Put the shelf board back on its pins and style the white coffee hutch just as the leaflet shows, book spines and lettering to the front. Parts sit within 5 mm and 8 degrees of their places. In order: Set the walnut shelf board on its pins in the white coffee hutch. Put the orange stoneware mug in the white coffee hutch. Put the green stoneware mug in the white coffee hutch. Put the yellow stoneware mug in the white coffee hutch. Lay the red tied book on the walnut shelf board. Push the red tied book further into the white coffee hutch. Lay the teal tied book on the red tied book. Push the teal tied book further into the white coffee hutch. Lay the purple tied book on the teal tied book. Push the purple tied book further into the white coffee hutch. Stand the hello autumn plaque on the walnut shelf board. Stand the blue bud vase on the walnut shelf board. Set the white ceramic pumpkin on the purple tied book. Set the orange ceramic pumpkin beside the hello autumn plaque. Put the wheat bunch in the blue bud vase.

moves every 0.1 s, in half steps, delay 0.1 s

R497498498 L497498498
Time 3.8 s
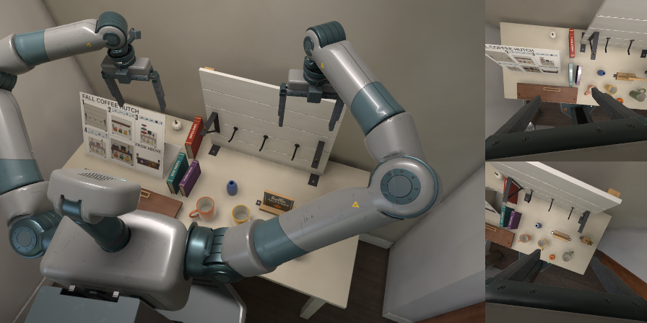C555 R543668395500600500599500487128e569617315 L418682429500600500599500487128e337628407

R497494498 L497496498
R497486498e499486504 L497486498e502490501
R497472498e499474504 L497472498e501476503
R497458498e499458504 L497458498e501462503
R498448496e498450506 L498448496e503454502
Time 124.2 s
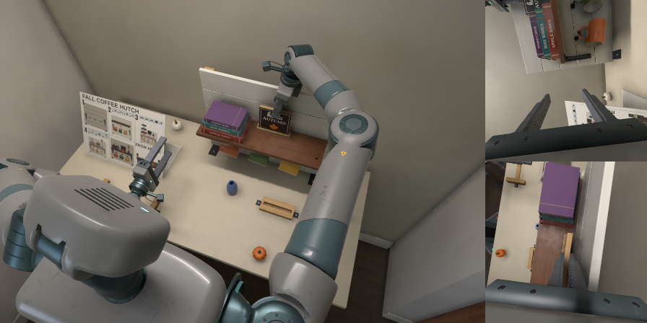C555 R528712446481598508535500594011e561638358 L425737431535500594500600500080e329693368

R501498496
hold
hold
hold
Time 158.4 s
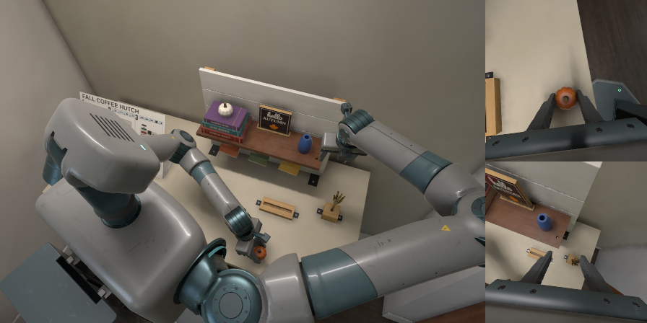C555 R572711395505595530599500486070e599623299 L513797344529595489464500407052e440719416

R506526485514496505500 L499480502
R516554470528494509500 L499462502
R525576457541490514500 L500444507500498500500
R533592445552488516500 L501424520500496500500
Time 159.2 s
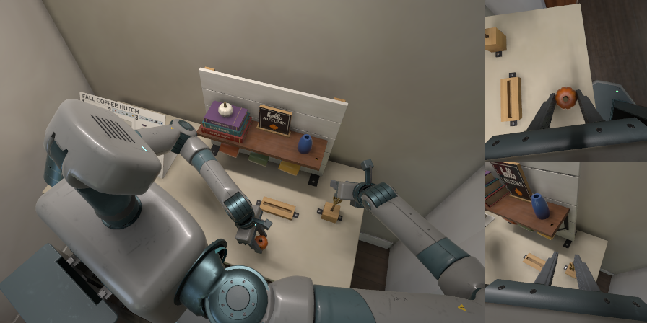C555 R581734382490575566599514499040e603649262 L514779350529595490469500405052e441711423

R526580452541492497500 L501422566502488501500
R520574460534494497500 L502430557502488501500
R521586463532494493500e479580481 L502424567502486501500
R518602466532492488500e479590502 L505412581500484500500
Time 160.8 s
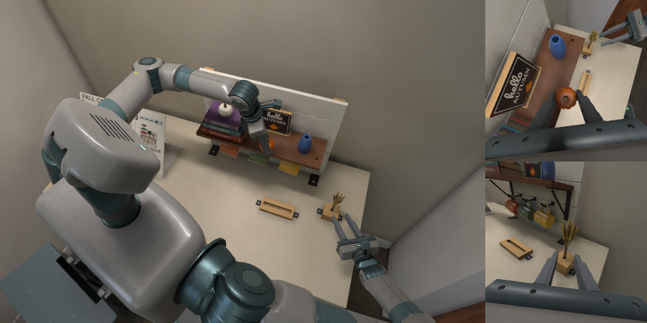C555 R589775373485537592599500516040e594686254 L520724420530595503513500401052e422669451

L504526532
L502522518
L502510508
hold
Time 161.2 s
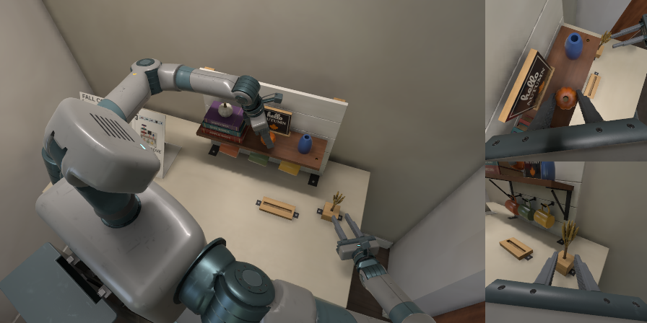C555 R589775373485537592599500516040e594686254 L522727428530595505516500401052e421671451

hold
hold
hold
R497496501
hold
hold
R497496501
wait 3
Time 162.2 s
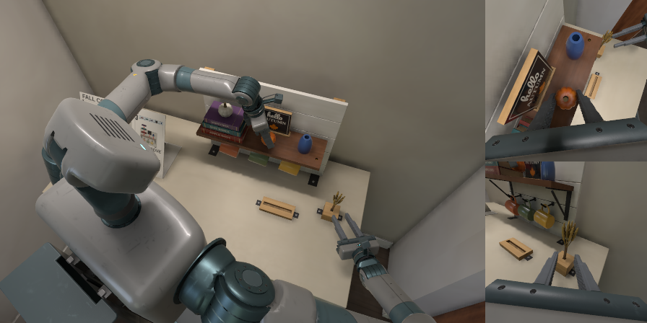C555 R589775373485537592599500516040e594686254 L522728429530595505516500401052e421671451

L496502499
L496508499
L494514498501500498500
L494518498
L496518499
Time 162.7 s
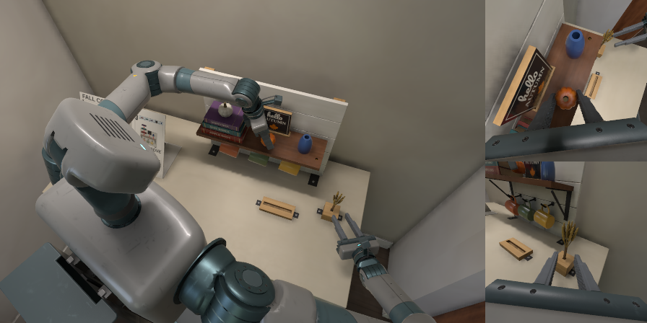C555 R589775373485537592599500516040e594686254 L522730429531595505516500401052e420672451

L497516501
L497510501
L497506498
L497502498
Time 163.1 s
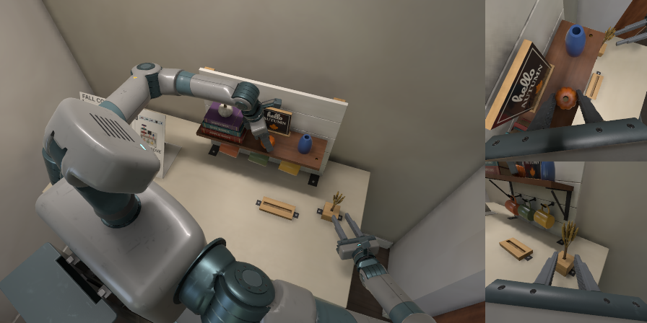C555 R589775373485537592599500516040e594686254 L522733429531595505516500401052e420674450

L496500499500500500520
hold
L497500501
hold
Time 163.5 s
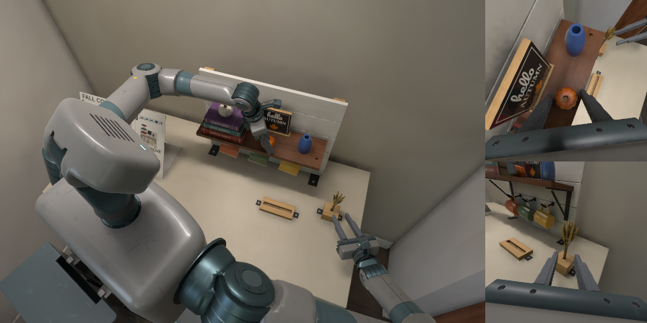C555 R589775373485537592599500516040e594686254 L522734429531595505516500401072e420675450

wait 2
R493502510501498498500
R491508523
R487516544
R486522559
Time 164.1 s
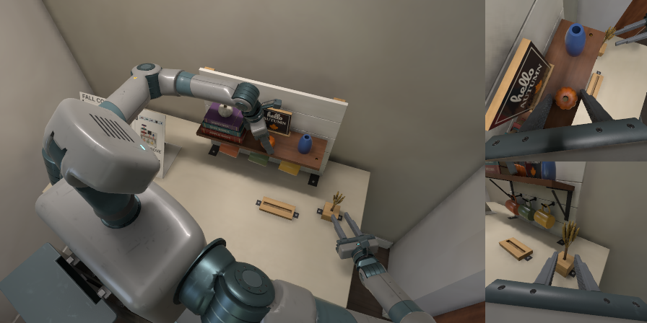C555 R588775375485537592599500516040e594687256 L522734429531595505516500401072e420675450

R484522562
R487520554
R490514539
R492508526
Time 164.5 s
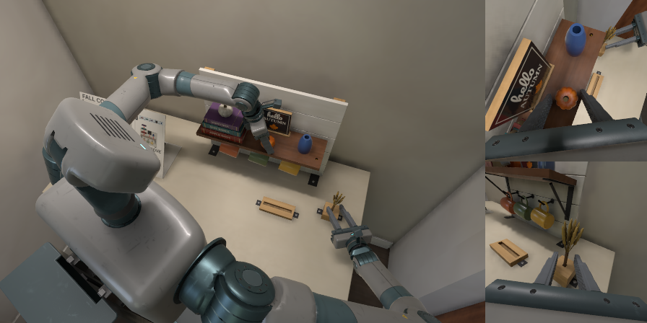C555 R586780385484537592599500517040e592693265 L522734429531595505516500401072e420675450

R496502512
hold
hold
hold
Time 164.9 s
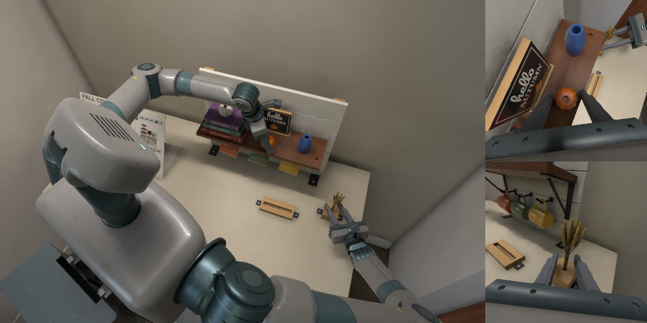C555 R586781389485537592599500517040e591694268 L522734429531595505516500401072e420675450

R497498501500500500468
hold
hold
R497496498500500500497
hold
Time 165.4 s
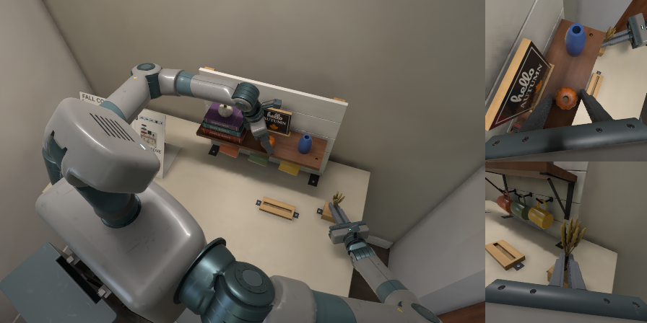C555 R585781389485537592599500517008e591694268 L522734429531595505516500401072e420675450

hold
L497496498
R497490501 L494490498
R497480501 L491480499
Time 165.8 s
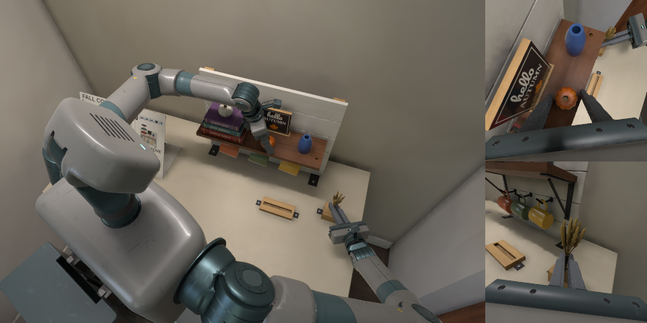C555 R585781389485537592599500517008e591694268 L522733428531595505516500401072e420675450

R498460499 L485462497
R497444501 L479444495
R496428502 L473426496e486458513
R492416504 L470416498502496501500e488448514
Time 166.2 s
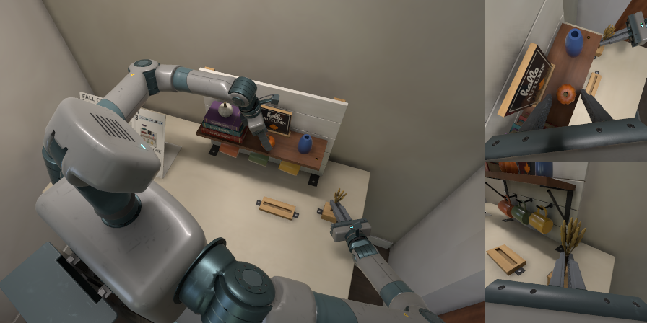C555 R586774389485537592599500516008e593691265 L519726428531595505516500401072e418672451

R486400510 L461408504499490504500
R479384517 L448404512500480507500
R472376522 L432402524500470510500
R467370526 L418406534499464512500
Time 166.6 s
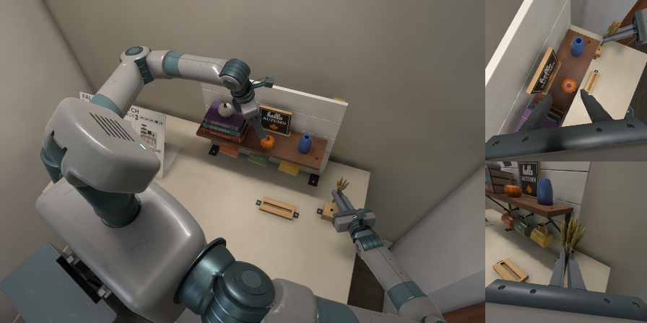C555 R583755391485537592599500516008e595684259 L512709430528596508524501403072e415662454

R463368528 L404418543499460512500
R461366532 L393436550500460510500
R459368535e499506502 L383458557501464506500
R458370536 L379478562501466503500e386482496
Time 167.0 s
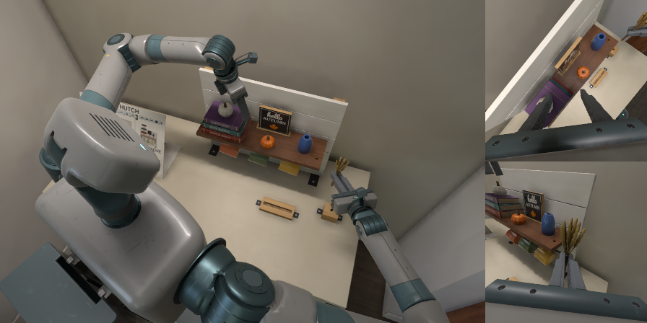C555 R578731397485538591599500516008e595682254 L495695438519597514547504412072e406652456

R456372540 L378496564500472500500
R453374543 L380508561499476497500
R447380549 L387518558498480496500
R441386554 L399518552499486494500
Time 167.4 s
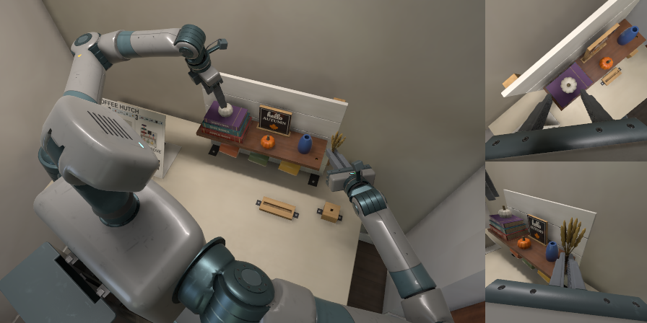C555 R570708404485538591599500516008e596682258 L473695450517597517562503422072e383650454

R435402562 L424514540499490494500
R433424565 L450508524
R437460566 L475504512
R452490562
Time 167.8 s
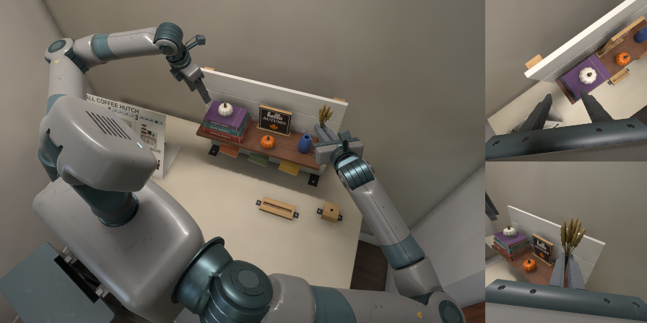C555 R558692416485537591599500517008e597683273 L460698457519597517566500425072e365651449

R473520549 L498498499500500500500
R491532535
R501532520 L501496496
R503522509
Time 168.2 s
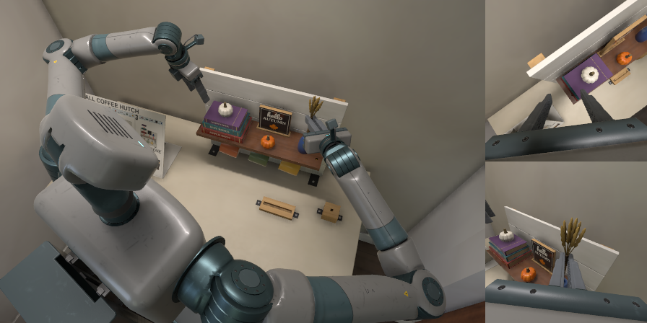C555 R554695426484537591599500517008e594688286 L460698458519597517566500425072e363651448

L501498496
hold
hold
hold
hold
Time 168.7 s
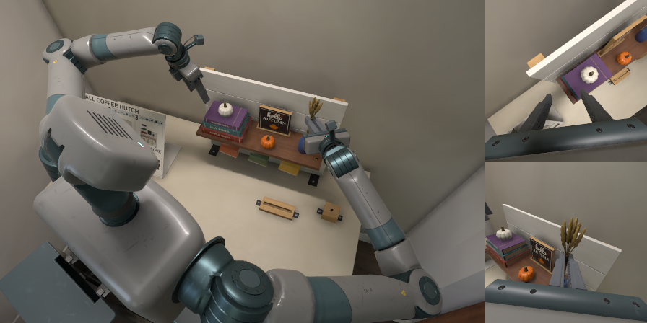C555 R554697427485537592599500517008e593690287 L460698458519597517567500425072e363651448

hold
L501498496
R501498496
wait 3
R499504497
R499508497
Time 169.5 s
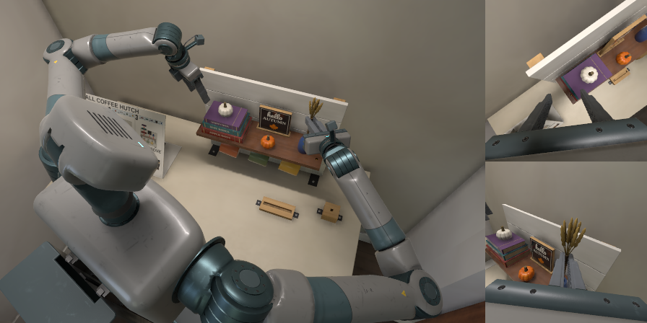C555 R554697427485537592599500517008e593690286 L460698457519597517567500425072e364651448

R499514497
R498518496
R498520496
R499520497
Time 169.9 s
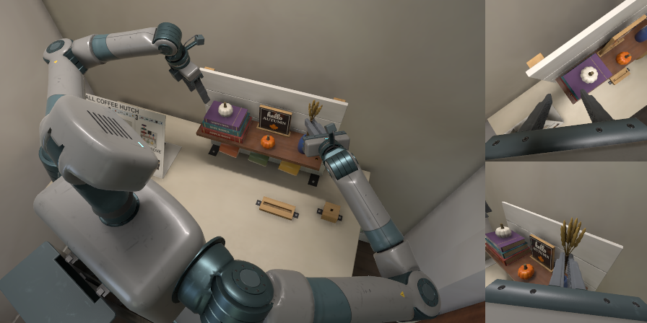C555 R554700426485537592599500517008e592691286 L460698457519597517567500425072e364651448

R499518497
R499520497
R499524497
R499530497
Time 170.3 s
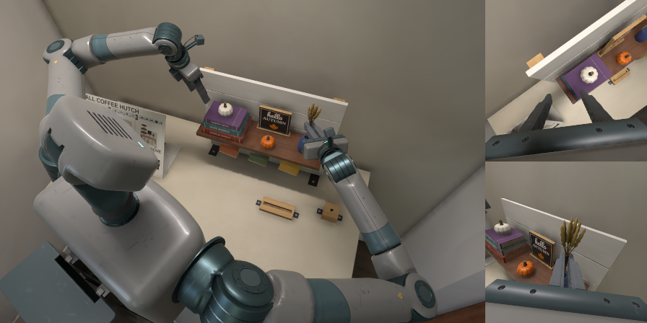C555 R554704426485537592599500517008e591693285 L460698457519597517567500425072e364651448

R499534497
R499534497
R499532497
R499524497
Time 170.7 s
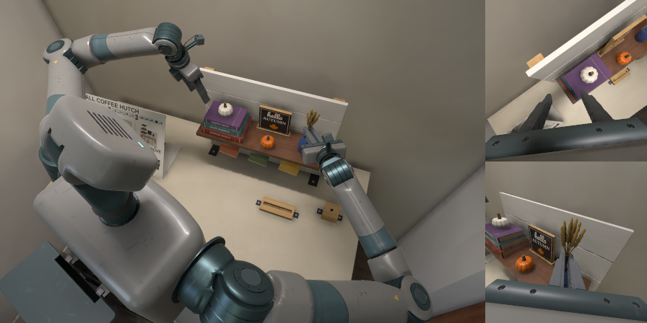C555 R554711426484537592599500517008e590696284 L460698457519597517567500425072e364651448

R499516497
R499510497
hold
hold
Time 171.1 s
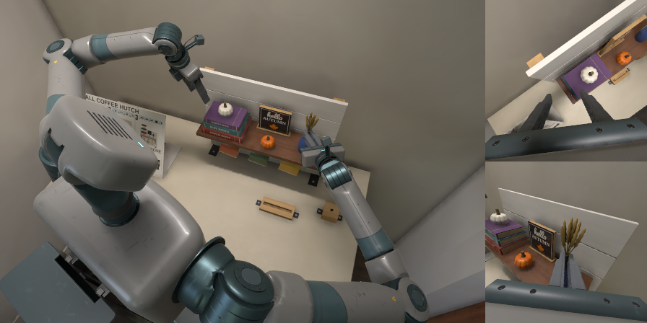C555 R554714426484537592599500517008e589698283 L460698457519597517567500425072e364651448

hold
hold
R499500497500500500522
hold
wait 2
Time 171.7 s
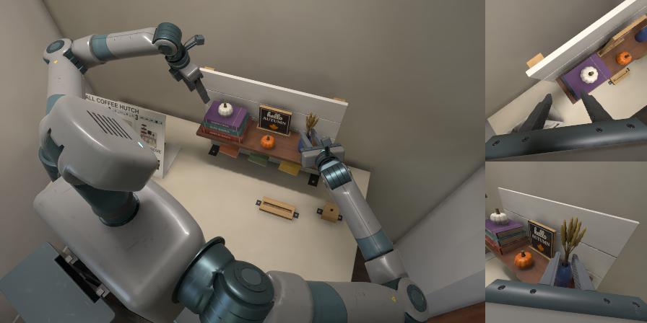C555 R554715426485537592599500517030e589698283 L460698457519597517567500425072e364651448

R499496497
R501492488
R503488478
R507482459
R509476441
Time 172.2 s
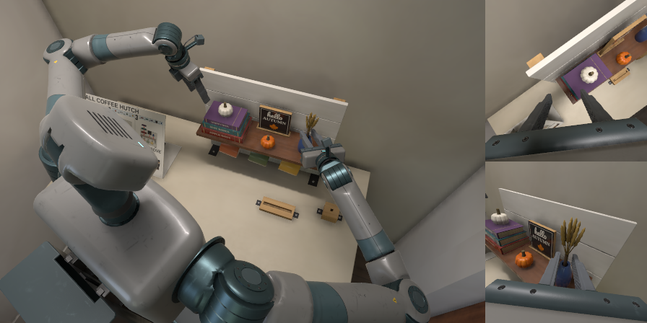C555 R555714425485537592599500517030e589698282 L460698457519597517567500425072e364651448

R511472428
R507470422
R498470418
R487470416e512474430
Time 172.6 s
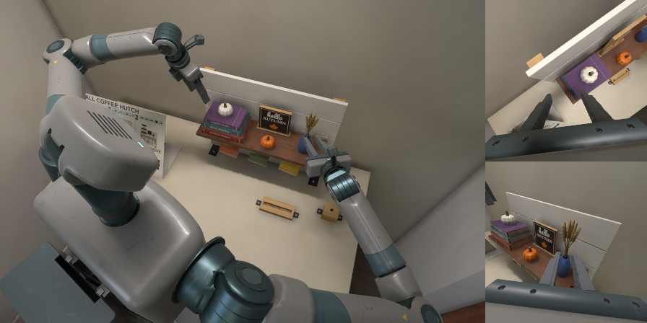C555 R556709413485537592599500516030e592693271 L460698457519597517566500425072e364651448

R478472416e509476431 Le505498503
R474474421e504478437
R477478438e501482450
R484486457e499486466
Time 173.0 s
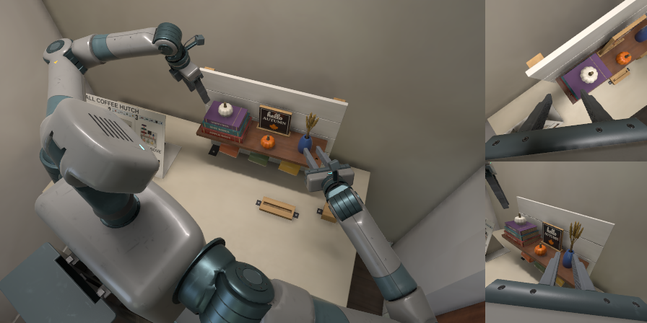C555 R553704398485537592599500516030e593689257 L460698457519597517566500425072e364651448

R490492476e500492483
Re500498493
hold
hold
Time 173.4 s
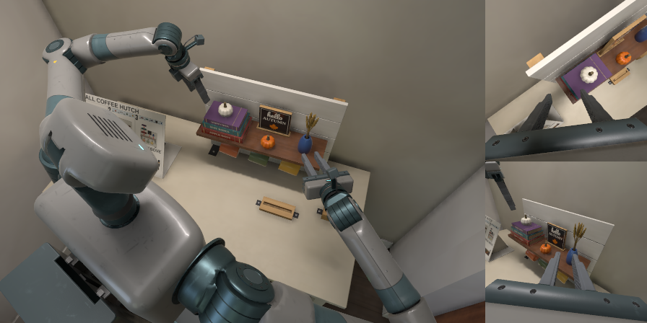C555 R551702393485537592599500517030e593687252 L460698457519597517567500425072e364650448

hold
hold
L499498497
hold
